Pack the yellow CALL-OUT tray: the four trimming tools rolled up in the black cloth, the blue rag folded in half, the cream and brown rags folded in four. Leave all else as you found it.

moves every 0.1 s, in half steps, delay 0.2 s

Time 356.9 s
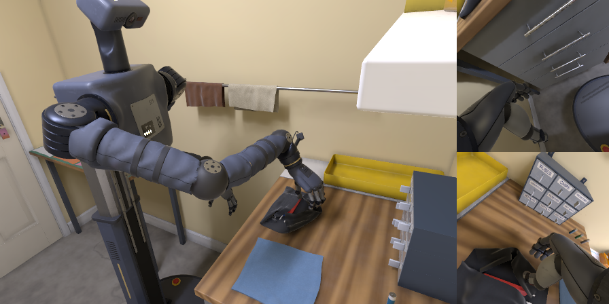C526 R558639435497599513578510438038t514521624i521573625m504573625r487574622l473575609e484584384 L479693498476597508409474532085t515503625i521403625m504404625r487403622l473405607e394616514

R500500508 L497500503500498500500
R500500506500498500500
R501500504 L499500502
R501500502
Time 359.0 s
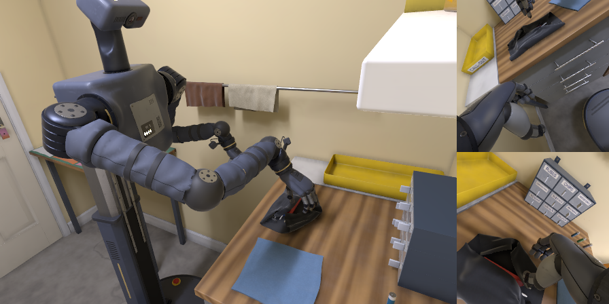C526 R551642433500599510585506448037t515521624i521573626m504572625r487574622l473575609e482586376 L501655500482598503413482545060t515488625i521413626m504413625r487414622l472412609e418616545

R488504495499496498500 L548468496495506497500t500496500i500502500m500502500r500503500l500503500
R488504495499496498500 L549478491495504497500t501489499i500506500m500504500e557514496
R490504492499494498500 L550484487497504495500t500499500i500501500m500501500r500503500l500503500
R490504492499494498500 L552488484497504495500t500495499i500505499m500504499
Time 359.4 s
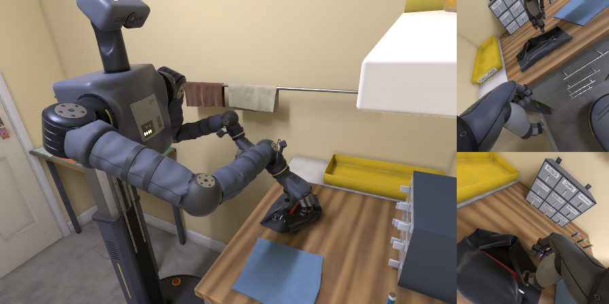C526 R549644432500600509587505451036t515521624i521572625m504572625r487573622l473575609e480586372 L511645500484599501415486550053t515485624i521417626m504417625r487418622l472416609e432618548

R490504492498496499500 L553488482495504495500t499505501i500503500m500504500r500503500l500503500
R488504495498496499500 L557488481495504495500t500501500i500502500m500501500
R490506494499494498500 L561490480495504495500t500494499i500503500m500501500r500503500l500503500
R490506494499494498500t500505500i500497500m500498500 L562492478495504495500t500499500i500501500
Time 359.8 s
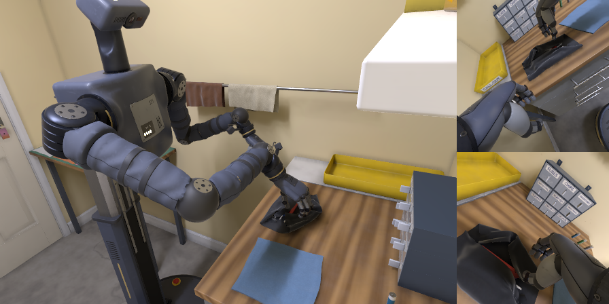C526 R546644430501600508589503455036t515521624i521572625m504572625r487573622l473575609e479587370 L523642496487599499416490553043t515479624i521422625m504421625r487421622l472419609e444620546

R488504493498496501500t500499500i501500500m500499500 L564494475495504495500t500493499i500504500m500503500r500503500l500503500
R488504493498496501500t499500500e496494486 L565494473495504495500t500503500i500502500
R488504495499494498500t500499500i500501500r500499500l500499500 L567494472497504495500t500498500i500502500m500501500r500503500l500503500e558504468
R490504494499494498500 L569496470497504495500t501490498i500506499m500503499
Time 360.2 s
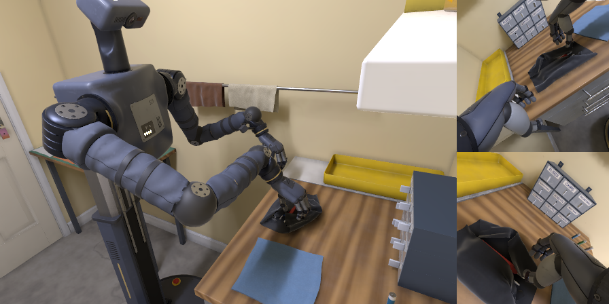C526 R544646429502600507591502458033t515523624i521571625m504571625r487573622l473575609e478588367 L537640491490599495418495556039t515477624i521425625m504422625r487424622l472422609e458621543

R490504494499496498500 L566498468495504495500t500501500i500501500m500500501
R495502495 L540498479t500493499i500506499m500503500
L513498493t499507502i500498501
Lm500503500
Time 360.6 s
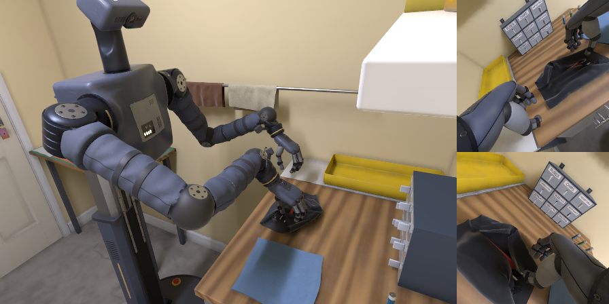C526 R542647427503600507592500462034t515522624i521572625m504571625r488572622l473574609e477587364 L552639485493599492419499559029t516471623i521430625m504425625r487427622l472425609e471621536

Lt500507501
R498500501 Li500499500
hold
R499504502499502504500t500499500i500501500m500501500r500501500l500501500
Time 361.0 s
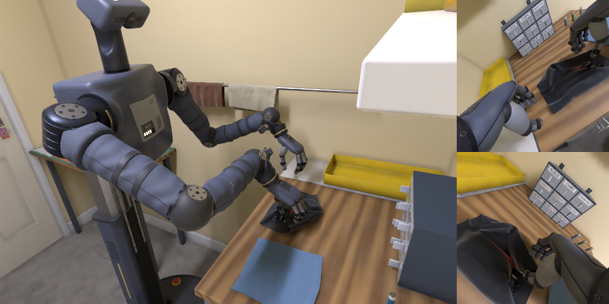C526 R541647427503600507592500462034t515522624i521572625m504571625r488572622l473574609e477588364 L553639484494599492420500559035t515478625i521428626m504427625r487427622l472425609e472621535

R494508510498506509500
R490510517499510511500t500497500i500502500m500502500r500503500l500503500
R490512517499512511500t500498500m500502500r500502500l500502500
R490512517499512513500t500497500i500502500m500503500r500503500l500503500
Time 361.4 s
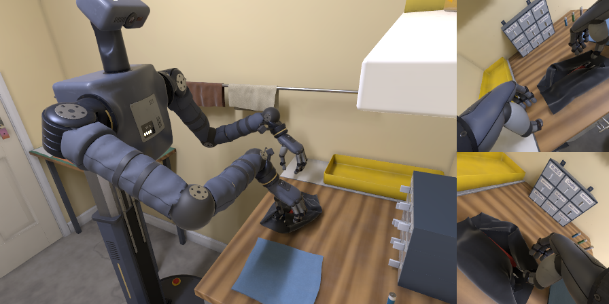C526 R541648428500600506592503460036t515522624i521572625m504572625r487572622l473574609e477588365 L554639484494599492420500559036t515479624i521428626m504428625r487427622l472425609e472621535

R489512515499512513500i500502500
R493510512501510510500
R496510507
R498512501
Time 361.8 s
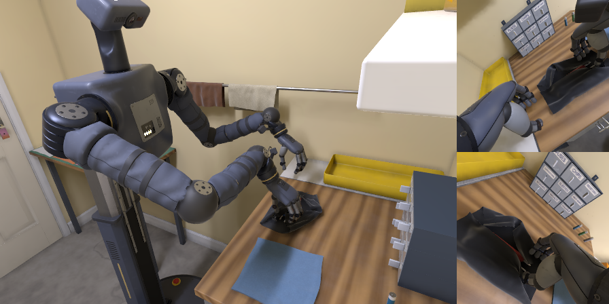C526 R538650432491599506587511452041t515519624i521575625m504575625r487576622l473578609e479590372 L553639484494599492420500559036t515479624i521428626m504428625r487427622l472425609e472621535

R498514501
R498514501
R500512500
R503510495
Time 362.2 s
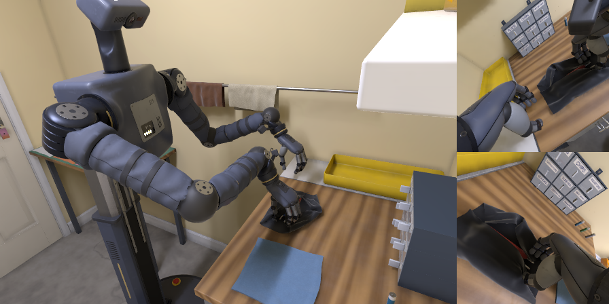C526 R538653433489599506586513450042t515518624i521575625m504575625r487576622l473578609e478591374 L553639484494599492420500559036t515479624i521428626m504428625r487427622l472425609e472621535

R508504490
R510502483
R513502478
R514500476
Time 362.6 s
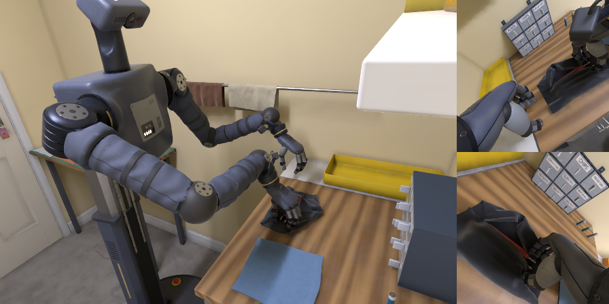C526 R538655432489599506586513450042t515518624i521575625m504575625r487576622l473578609e478592374 L553639484494599492420500559036t515479624i521428626m504428625r487427622l472425609e472621536

R514500476e503490489
R513502478
R513502480t500501501 L500500500
R513502480
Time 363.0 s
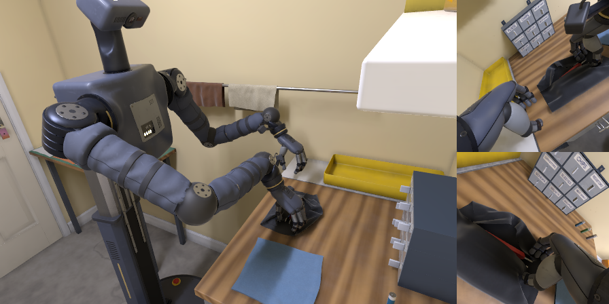C526 R541655427489599506586512450042t515518624i521575625m504575625r487576622l473578609e478590371 L553639484494599492420500559036t515479624i521428626m504428625r487427622l472425609e472621536

R515502478
R514502476t500501500
R514502476
R513502478t500500499m501502500
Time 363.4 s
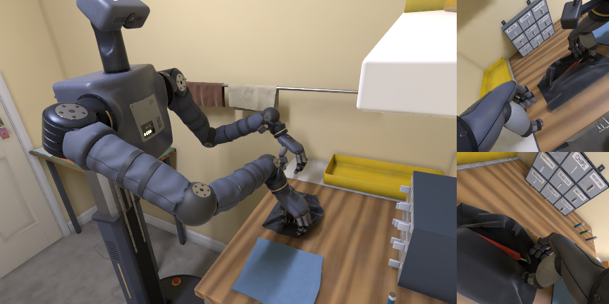C526 R544655423489599506586512450041t515518625i521575625m504575625r487576622l473578609e478590369 L553639484494599492420500559036t515479624i521428626m504428625r487427622l472425609e472621536

R513502480
R514500482i500502501
R512496482m500502501
R513492480i500502500
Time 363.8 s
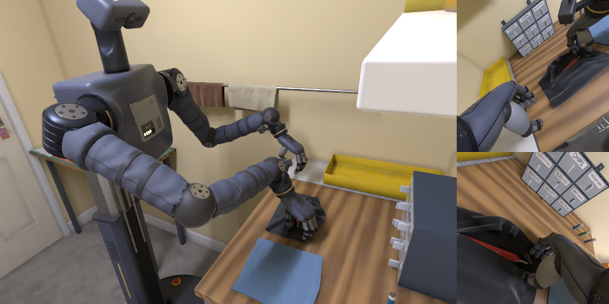C526 R547655418489599506586512450041t515519624i521574625m505575625r487576622l473578609e478589368 L553639484494599492420500559036t515479624i521428626m504428625r487427622l472425609e472621536

R517484477m499500500
R515474478i500500499m499499500
R512464482i500499500e507476486
R505454488m500499500
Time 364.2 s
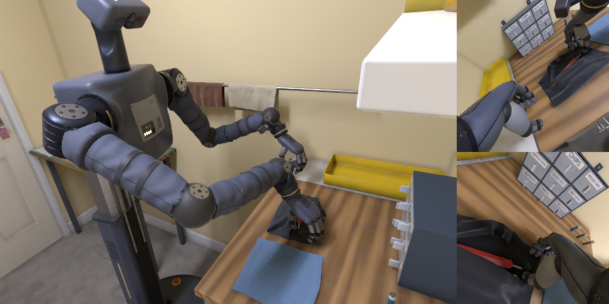C526 R550653414489599506586513450043t515519624i521576626m504577626r487576622l473578609e478588366 L554639484494599492420500559036t515479624i521428626m504428625r487427622l472425609e472621536

R494448491
R489456497
hold
R498496501
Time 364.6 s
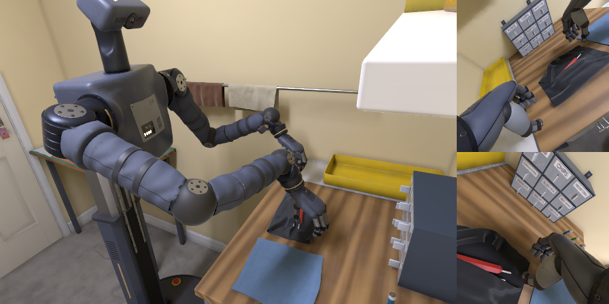C526 R551644411489599506586512450042t515519624i521575625m504576625r487576622l473578609e478583362 L554639484494599492420500559036t515479624i521428626m504428625r487427622l472425609e472621536

R500500500
hold
hold
hold
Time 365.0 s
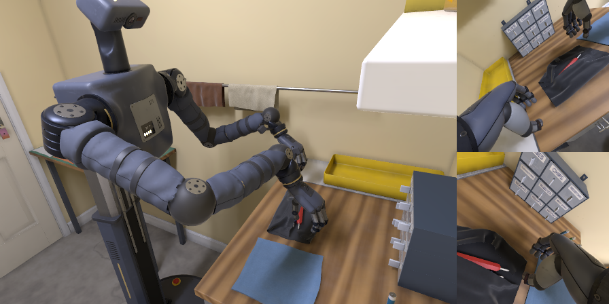C526 R550641411489599506586512450042t515519624i521575625m504576625r487576622l473578609e478582361 L553639484494599492420500559036t515479624i521428626m504428625r487427622l472425609e472621536

hold
R496496516499500498500t500497500i500503500m500503500r500503500l500503500
R494494531497500497500t500495500i500504500m500504500r500504500l500504500
R491494537497500497500t500494500i500505500m500505500r500505500l500505500
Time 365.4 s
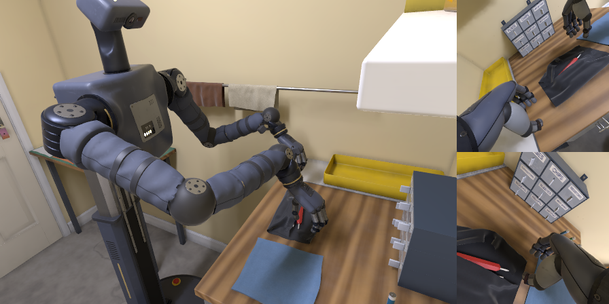C526 R550641411489599506586512450042t515519624i521575625m504576625r487576622l473578609e478582361 L553639484494599492420500559036t515479624i521428626m504428625r487427622l472425609e472621536

R491494537t500496500r500503500l500503500
R493496535497500497500t500495500i500505500m500504500r500504500l500504500
R492496531t500497500
R492498531499500496500t500495500i500505500m500505500r500505500l500505500e509496518
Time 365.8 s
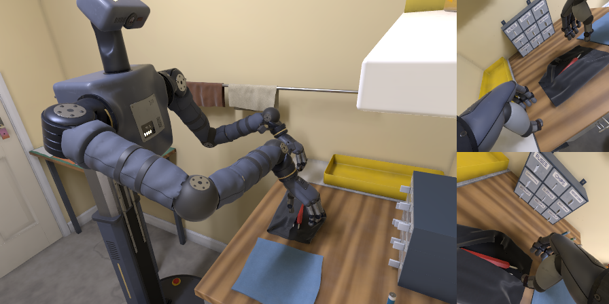C526 R549640418491600505586510450052t515513624i521580625m504581626r487581622l473583609e480582365 L553639484494599492420500559036t515479624i521428626m504428625r487427622l472425609e472621536

R494498531t500497500i500503500m500503500l500503500
R495498530499500496500t500495500i500505500m500505500r500506500
R497500530497500497500i500503500r500503500l500502499
R497500530t500494500i500505500m500506500r500505500l500505498
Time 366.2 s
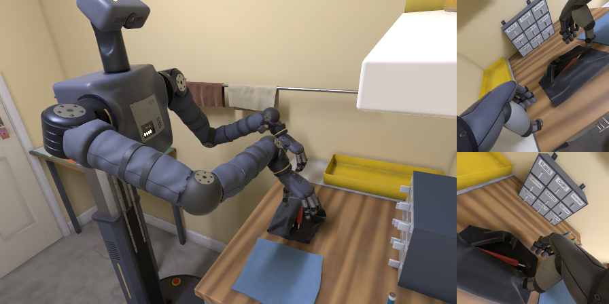C526 R547639425494600504586507450062t515508624i521586626m504585625r487586622l472589609e482582369 L553639484494599492420500559036t515479624i521428626m504428625r487427622l472425609e472621536

R496502526498500499500t500497500i500503500m500503500r500503500l500504499
R496504526499500496500t500495500i500505500m500505500r500505500l500504499
R496504526499500496500l500502499
R496506526497500497500t500494500i500505500m500505500r500505500l500504498
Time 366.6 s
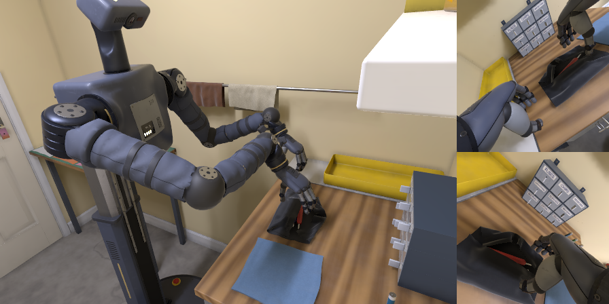C526 R547639431496600502586504450073t515503624i521591626m504591626r487591622l472593608e483583374 L553639484494599492420500559036t515479624i521428626m504428625r487427622l472425609e472621536

R496508526497500497500t500496500
R498510525499500496500t500495500i500505500m500505500r500505500l500504498
R498510523499500496500
R498512523t500496500i500504500m500505500r500505500l500503499
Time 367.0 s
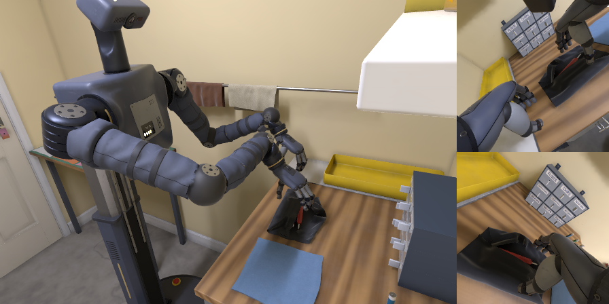C526 R546641437499600500586501450085t515497624i521597626m504596626r487597622l472597606e483584380 L553639484494599492420500559036t515479624i521428626m504428625r487427622l472425609e472621536

R499512521497500497500t500496500i500503500m500504500r500504500
R499514521t500496499i500504499m500505500r500505500l500504498
R501516518499500496500
R501518512
